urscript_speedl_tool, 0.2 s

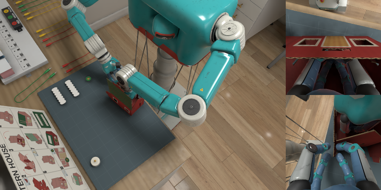R -61 963 585, 54 75 -38, -84 53 -14, 22, tips 0 -18 124, 17 0 123, 0 17 123, -17 0 123. L -36 995 496, -2 100 -2, 100 2 6, 0, tips 0 4 122, 6 0 122, 0 -5 122, -6 0 122. Base. Camera 1017, 3 88 47, 100 -4 0

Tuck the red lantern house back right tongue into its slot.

speedl(in_tool([0.005, -0.002, -0.005, 0.00, 0.01, -0.58]), a=5) # right
rq_move(222) # right
set_thumb([0.000, 0.021, 0.005]) # right
set_index([-0.017, 0.000, 0.000]) # right
set_middle([0.000, 0.000, 0.000]) # right
set_ring([0.022, 0.000, 0.003]) # right
speedl(in_tool([0.000, 0.000, 0.000, 0.00, 0.00, 0.00]), a=5) # left
rq_move(255) # left
set_thumb([0.000, 0.000, 0.000]) # left
set_index([0.000, 0.000, 0.000]) # left
set_middle([0.000, 0.000, 0.000]) # left
set_ring([0.000, 0.000, 0.000]) # left
set_base([0.000, 0.000, 0.00])
